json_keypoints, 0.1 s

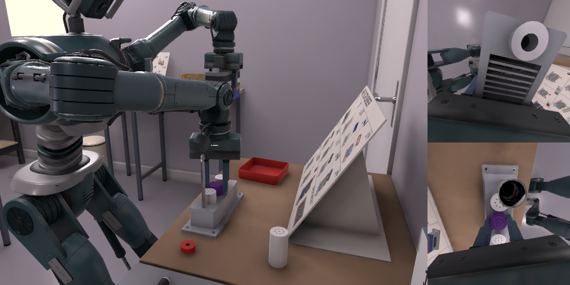R 427 -136 70, -1 3 -100, -99 -11 0, 31. L 383 199 232, -1 0 -100, 99 -15 -1, 56. Base. Camera 573 -824 393, -20 93 -30, 98 21 -1
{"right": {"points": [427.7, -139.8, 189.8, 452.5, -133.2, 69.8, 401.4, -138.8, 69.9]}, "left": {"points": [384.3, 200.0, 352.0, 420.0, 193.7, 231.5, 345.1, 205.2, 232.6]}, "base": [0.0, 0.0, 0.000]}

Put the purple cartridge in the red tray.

{"right": {"points": [428.2, -140.5, 197.8, 450.0, -134.3, 77.8, 405.3, -139.2, 77.9]}, "left": {"points": [384.2, 199.8, 353.7, 413.3, 194.6, 233.2, 351.5, 204.1, 234.1]}, "base": [-0.1, -0.2, 0.000]}
